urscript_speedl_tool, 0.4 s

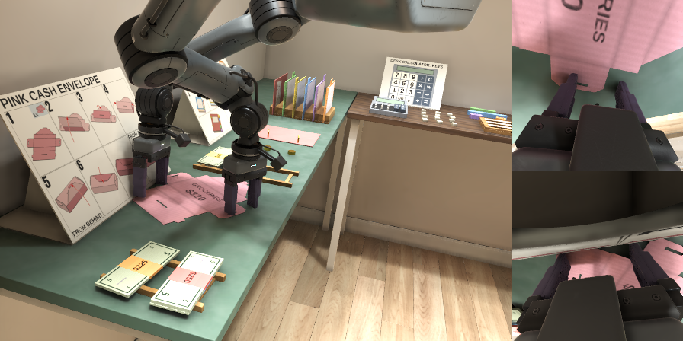R -214 472 1033, -2 100 -8, 30 8 95, 94. L 9 476 975, -1 100 -1, 72 1 69, 61. Base. Camera 489, 3 37 93, 100 -9 0

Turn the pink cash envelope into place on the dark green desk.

speedl(in_tool([0.000, 0.000, 0.000, 0.00, 0.00, 0.00]), a=5) # right
rq_move(1) # right
speedl(in_tool([0.000, 0.000, -0.001, 0.01, 0.00, 0.00]), a=5) # left
rq_move(255) # left
set_base([0.000, 0.000, 0.000])
